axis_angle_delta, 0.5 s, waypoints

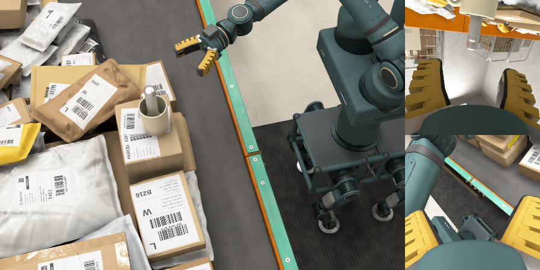R 480 -143 489, 28 69 -67, 74 -60 -31, 87. L 703 132 450, 86 49 -11, -49 87 0, 67. Camera 866 1208 1679, -10 -56 -82, -98 22 -3

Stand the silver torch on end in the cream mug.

done
